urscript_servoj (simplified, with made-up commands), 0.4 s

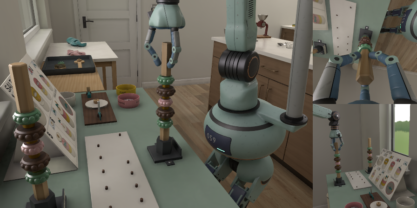R joints -13 -7 102 -2 75 -134, 356 78 299, 1 0 -100, -84 54 0, 25, tips 0 -21 146, 17 10 147, -19 11 147. Torso joints 234. Camera 765 679 460, -49 -79 -37, -85 53 1
servoj([-0.2273, -0.1249, 1.7840, -0.0352, 1.3125, -2.3335])
rq_move(209)
set_thumb([0.000, -0.021, 0.146])
set_index([0.017, 0.010, 0.147])
set_middle([-0.019, 0.011, 0.147])
set_torso([0.234])

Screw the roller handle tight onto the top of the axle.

servoj([-0.2244, -0.1225, 1.7805, -0.0302, 1.3176, -1.9410])
rq_move(241)
set_thumb([0.000, -0.011, 0.143])
set_index([0.004, 0.002, 0.140])
set_middle([-0.006, 0.004, 0.141])
